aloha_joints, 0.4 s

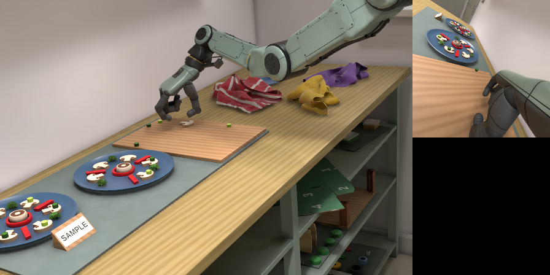R joints 22 53 47 37 -89 -72, 781 -145 51, 2 3 -100, 60 80 3, 30, tips 22 22 129, 22 90 130, 8 52 89, -14 48 79. Torso joints 603. Base. Camera -275 1278 627, 53 -78 -34, -84 -53 -10
[0.388, 0.925, 0.823, 0.652, -1.553, -1.254, 0.26, 0.022, 0.022, 0.129, 0.022, 0.090, 0.130, 0.008, 0.052, 0.089, -0.014, 0.048, 0.079, 0.603, 0.000, 0.000, 0.000]

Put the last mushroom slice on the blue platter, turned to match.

[0.437, 0.963, 0.690, 0.649, -1.479, -1.323, 0.26, 0.022, 0.023, 0.129, 0.022, 0.091, 0.130, 0.008, 0.052, 0.089, -0.014, 0.048, 0.080, 0.603, 0.000, 0.000, -0.001]
